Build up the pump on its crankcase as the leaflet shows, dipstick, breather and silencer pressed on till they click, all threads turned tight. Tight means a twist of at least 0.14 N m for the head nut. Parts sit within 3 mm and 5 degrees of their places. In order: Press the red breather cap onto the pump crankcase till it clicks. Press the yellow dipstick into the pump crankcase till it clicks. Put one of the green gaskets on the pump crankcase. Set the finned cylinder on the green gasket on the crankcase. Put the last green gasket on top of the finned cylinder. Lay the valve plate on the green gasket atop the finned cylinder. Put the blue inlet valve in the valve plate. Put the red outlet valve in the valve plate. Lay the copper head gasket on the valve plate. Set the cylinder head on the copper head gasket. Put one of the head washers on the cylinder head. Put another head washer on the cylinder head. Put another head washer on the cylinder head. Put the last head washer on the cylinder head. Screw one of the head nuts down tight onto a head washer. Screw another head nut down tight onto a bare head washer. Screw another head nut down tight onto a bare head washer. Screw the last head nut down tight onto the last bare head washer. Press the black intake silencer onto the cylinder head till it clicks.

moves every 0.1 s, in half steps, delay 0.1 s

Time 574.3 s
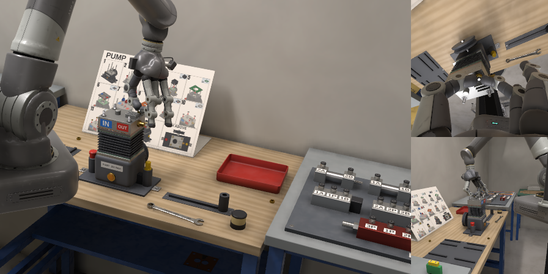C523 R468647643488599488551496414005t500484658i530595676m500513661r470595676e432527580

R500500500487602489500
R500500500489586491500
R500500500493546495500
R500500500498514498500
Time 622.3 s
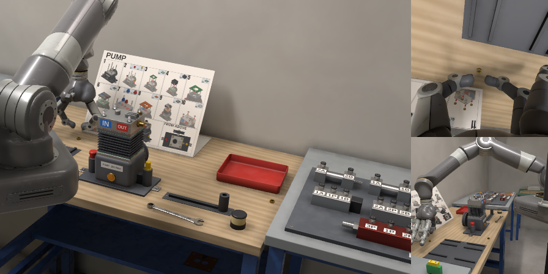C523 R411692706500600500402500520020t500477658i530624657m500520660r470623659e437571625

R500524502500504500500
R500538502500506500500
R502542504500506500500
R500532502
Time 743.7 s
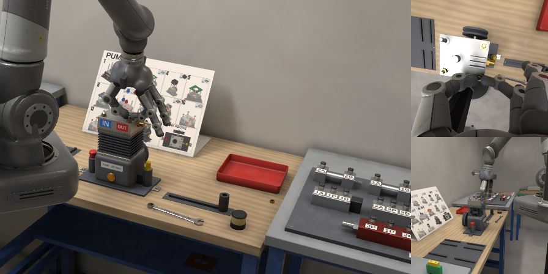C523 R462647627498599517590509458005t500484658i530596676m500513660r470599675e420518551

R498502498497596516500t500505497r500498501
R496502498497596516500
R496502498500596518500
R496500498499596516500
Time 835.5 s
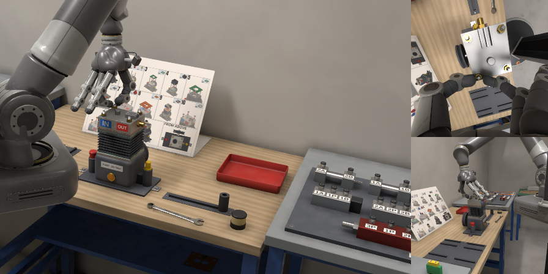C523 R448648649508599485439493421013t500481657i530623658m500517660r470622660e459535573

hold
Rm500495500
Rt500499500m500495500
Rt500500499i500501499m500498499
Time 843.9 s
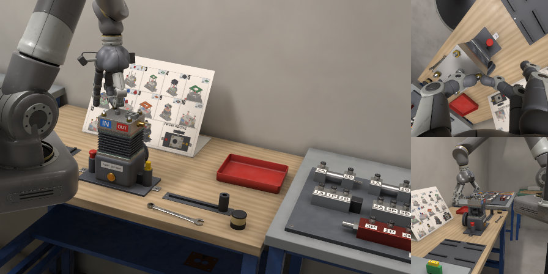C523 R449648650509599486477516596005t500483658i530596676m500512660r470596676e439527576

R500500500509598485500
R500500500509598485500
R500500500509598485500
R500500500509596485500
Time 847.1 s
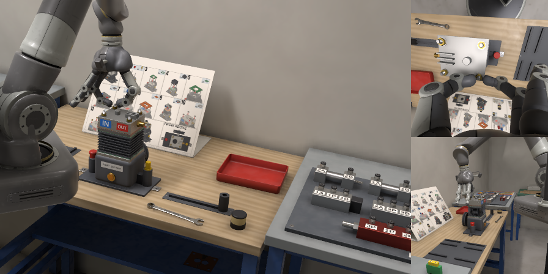C523 R448648650508599486402511517013t500481658i530617664m500517660r470622659e445529575

Ri500505496
Ri500506495
Rt500503500i500509492m500496500r500503497
Rt500505500m500495500
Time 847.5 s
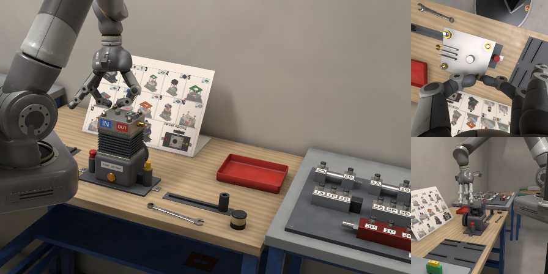C523 R448648650509599486401510513013t500481658i530619662m500517660r470622659e445529575

Rm500495500
Rt500499500i500504496m500495500r500503497
Rt500500499m500499499
Rt500502498i500502498m500496497r500502498
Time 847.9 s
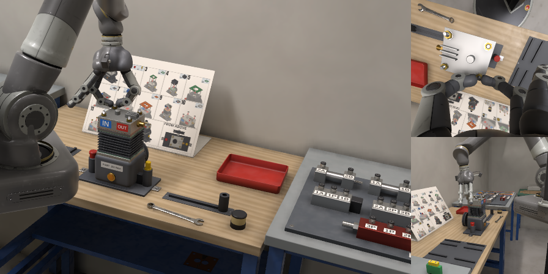C523 R448648650509599486401510513006t500482658i530621660m500512661r470621660e445529575

Rt500505497i500499501m500494496r500499501
Ri500495504m500493496r500494504
R500500500500504500500i500493505r500492506
R500500500504538496500t500505497i500492506m500492496r500492506
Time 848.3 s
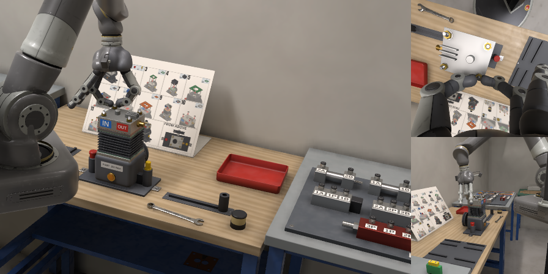C523 R448648650509599486401511513006t500483658i530617664m500512660r470616664e445529575

R500500500507578489500i500492505r500492505
R500500500509598485500i500492505r500492505
R500500500509602485500r500493504
R500500500509602485500i500494504m500493496r500492504
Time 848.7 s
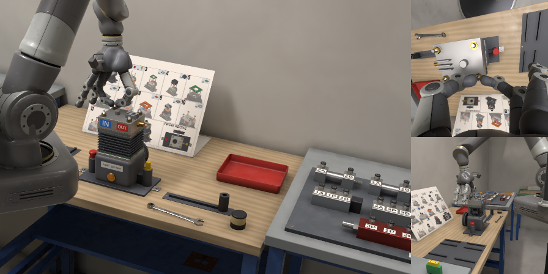C523 R449648650508599486426516566006t500483658i530606671m500512660r470606671e441528576

R500500500509602485500
R500500500509602485500t500505498i500496502r500494503
R500500500509602485500i500499500r500494503e490498503
R500500500509600485500
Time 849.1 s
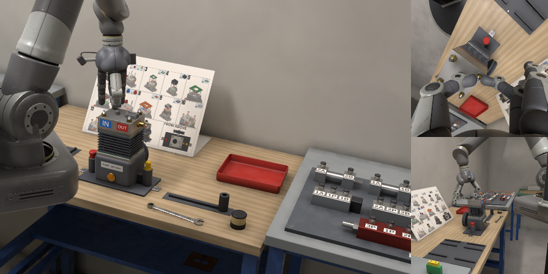C523 R449648650509599486496515599006t500483658i530601674m500512660r470599675e438527577

R500500498509600485500i500498501
R500500500507596485500
R500500500505562489500
R500500500502524496500
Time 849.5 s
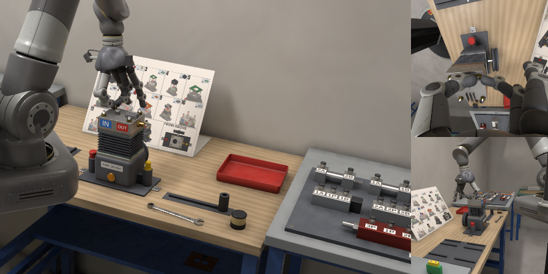C523 R449648650509598485564506577006t500483658i530600675m500512660r470595676e435527577

hold
hold
R500500500500496500500t500503499i500499500m500495498
R500500500500488502500t500501500i500500499m500499500
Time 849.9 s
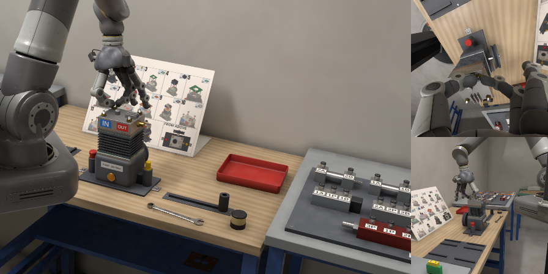C523 R449648650509598485567505574006t500483658i530599675m500512660r470595676e435527577

R498500500497454508500t500499500i500501500m500501500
R498500500493418513500t500497500i500501500m500503500
R498502500491402515500t500495500m500504500
R500502500491400515500t500495500i500505497m500506500r500507497
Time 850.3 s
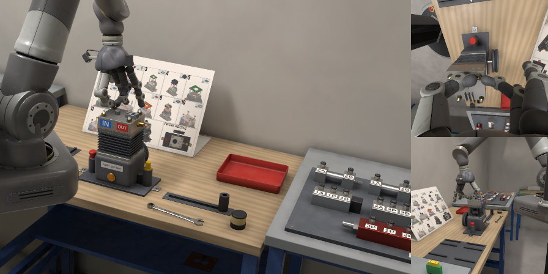C523 R449648650509599485529511595009t500482658i530600675m500514660r470595676e437527577

R500500500491400515500t500497500i500514491r500517491
R500500500491400515500i500519487r500522486
R500500500491400515500i500516489r500519487
R500500498491402515500i500512491r500512490
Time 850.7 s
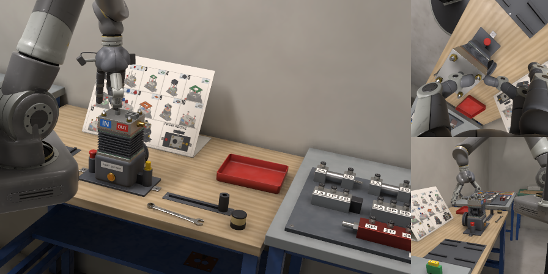C523 R449649650508599486454517587018t500478658i530615665m500519661r470614666e441528576

R500500498491402515500r500507494
R498500498491400515500i500503497r500503497
R500500498491400515500e526506494
R500500498491400515500i500502498r500505496
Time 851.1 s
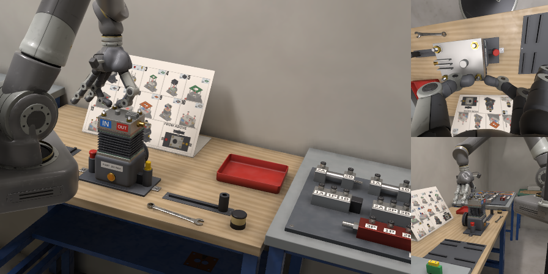C523 R448649650508599485405512529018t500478658i530623659m500519661r470620661e445529575

R502500498491402515500i500504496
R500500500491402515500
R500500500491400515500
R502500498493404515500i500503497
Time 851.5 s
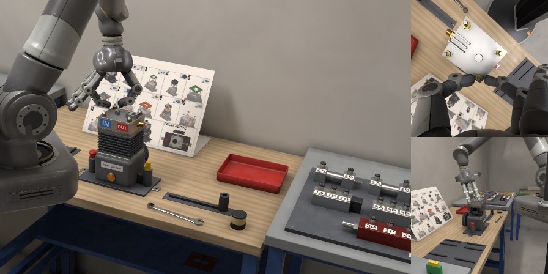C523 R448648650508599485411501455018t500478658i530622660m500519661r470624657e450531575

R502502498507440513500
R502504496521480514500i500503497
R501504494521498512500
R502506498515500509500
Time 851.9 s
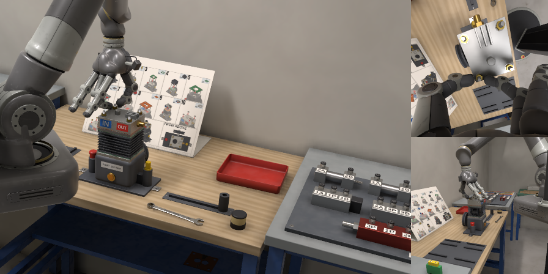C523 R449649649503600495433498426018t500478658i530621660m500519661r470625657e453529567

R500506502i500503497
R500504500
hold
Ri500503497m500501500
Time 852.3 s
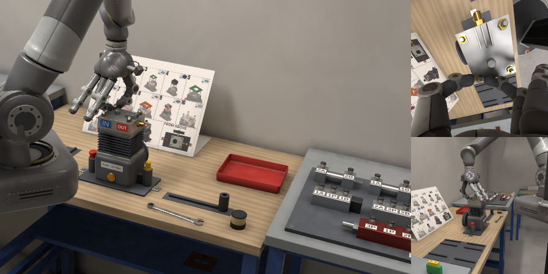C523 R449650649500600500433500425018t500478658i530619662m500519660r470625657e453529565

hold
Ri500503497
Rt500503500i500506495m500498500
Rt500505500m500496500
hold
Rt500504501m500496501
Rt500498500m500496501
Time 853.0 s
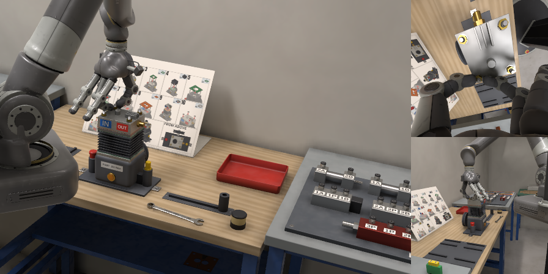C523 R449650649500600500433500425011t500482658i530624658m500516659r470625657e453529565

Rm500499501
Rt500506496i500499501m500490494r500498502
Rt500516491i500495504m500478485r500495504
Rt500523486i500491507m500469476r500492506
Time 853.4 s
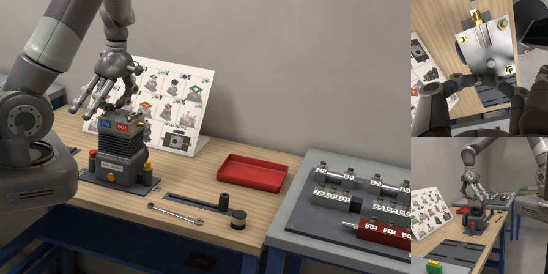C523 R449650649500600500433500425009t500481657i530624658m500514659r470624658e453529565

Rt500522486i500492506r500492506
Rt500523485i500492506m500467475r500492506
Ri500492505r500492505
Ri500492505m500466474r500492505
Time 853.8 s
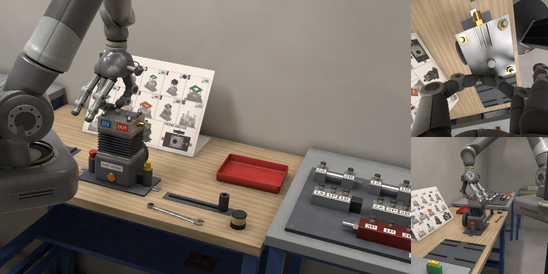C523 R449650649500600500433500425008t500483658i530613666m500514660r470613666e453529565

Ri500492505r500492505
Ri500492505r500492505
Ri500492505r500492505
R500504498500502500500i500492504r500491504
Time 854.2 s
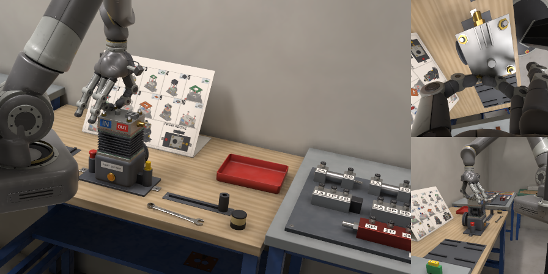C523 R449650649500600500433500425008t500483658i530603672m500514660r470603672e453529565

R500500500500520500500
R500498500500538500500r500495502
R498496500500548500500i500497501
R498494500500550500500
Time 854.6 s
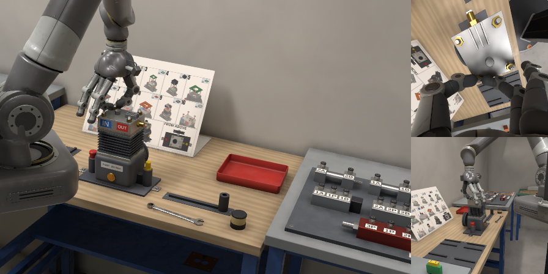C523 R449650649500600500421500439008t500483658i530597675m500514660r470595676e450528565

R500494500500550500500
R500494500500548500500
R500494500500548500500
R500496500500548500500
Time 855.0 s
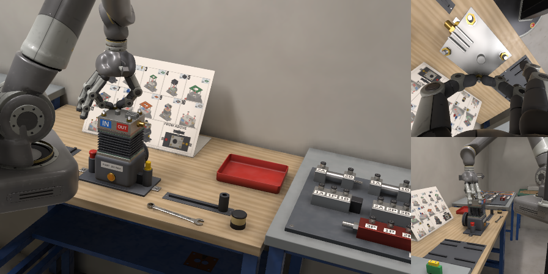C523 R449649650500600500404500472008t500483659i530594676m500514661r470594676e447527566

R500496500500548500500
R500496500500546500500
R500496498500530500500
R500496498500512500500
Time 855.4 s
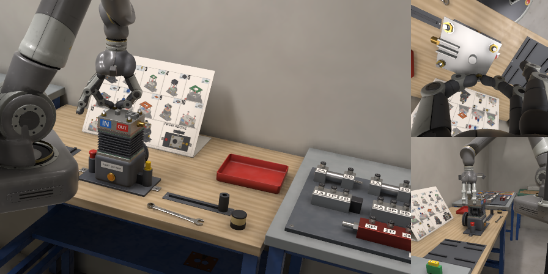C523 R449649650500600500400500507006t500483658i530594676m500513660r470594676e445526567

hold
hold
R500496498500520500500
R500496498500540500500
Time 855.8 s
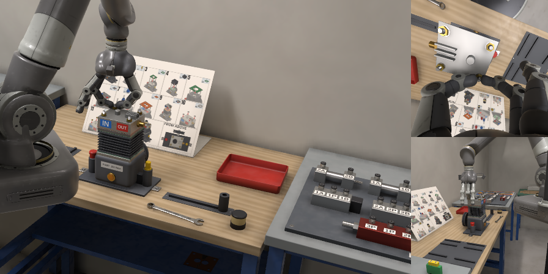C523 R449649650500600500401500511006t500484658i530594676m500513660r470594676e444526567

R500496498502546500500
R500496498502546500500
R500496498500548500500
R500496498500546500500
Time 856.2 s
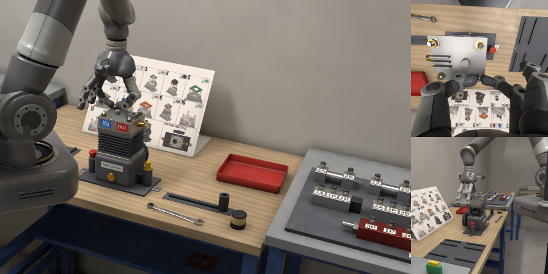C523 R449649650500600501410500544006t500484658i530594676m500513660r470594676e442525567

R500496498500528500500
hold
hold
Rt500517488m500474480
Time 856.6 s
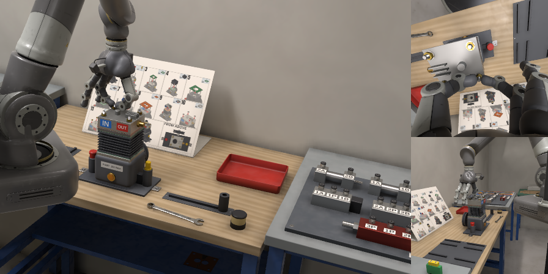C523 R449649650500600500419500558006t500483659i530594676m500513660r470594676e441525568

Rt500506497m500490495
Rt500499500m500501500
Rt500498500m500502500
Rt500496500m500504500
Rt500495500m500505500
